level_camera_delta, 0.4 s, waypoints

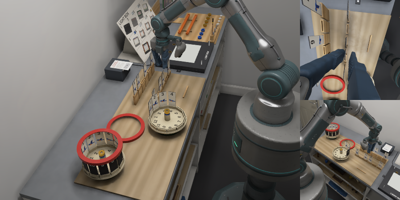R 2 995 1416, 1 100 -1, 86 -1 -51, 16. Base. Camera 1175, -5 65 76, 100 7 0

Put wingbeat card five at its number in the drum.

R497515527501477501500 B500500500
